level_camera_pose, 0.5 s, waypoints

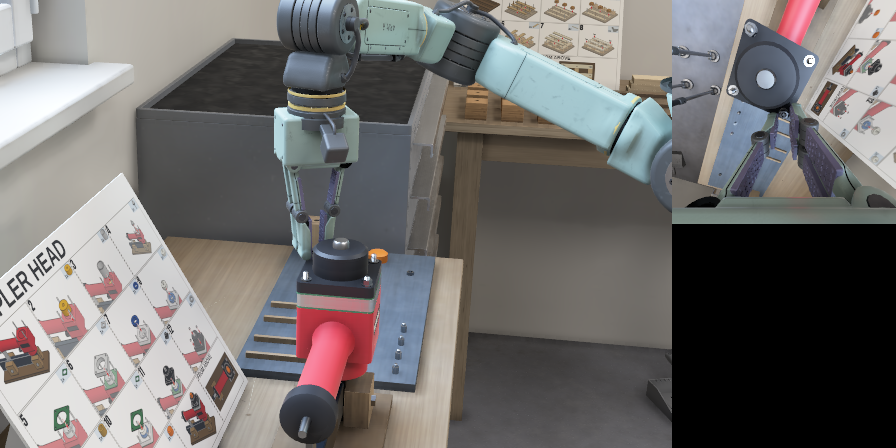R -14 427 1120, 0 100 0, -96 0 -28, 14. Base. Camera 628, 1 34 94, 100 -3 0
R497607530500600500404500472014 B500500500

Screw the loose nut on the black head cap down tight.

R496607530500600500408500461008 B499500500
